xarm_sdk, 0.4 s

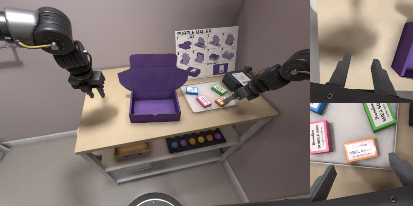R 572 -434 918, 39 18 -90, 43 -90 1, 92. L 548 218 1003, 17 -1 -99, -2 -100 1, 36. Base. Head -4 49. Camera 128 -5 1409, 66 -4 -75, -7 -100 0
right.set_servo_cartesian([572.5, -434.1, 918.5, 179.6, -25.6, 25.6])
right.set_gripper_position(714)
left.set_servo_cartesian([548.1, 218.3, 1003.1, 179.6, -9.8, -1.1])
left.set_gripper_position(281)
base.move(0.0, 0.0, 0.0)
head.move(-3.7, 48.6)

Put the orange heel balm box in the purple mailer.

right.set_servo_cartesian([588.3, -427.8, 872.7, 179.6, -25.5, 25.7])
right.set_gripper_position(737)
left.set_servo_cartesian([548.6, 218.0, 1002.7, 179.6, -9.8, -1.1])
base.move(0.2, 0.0, 0.0)
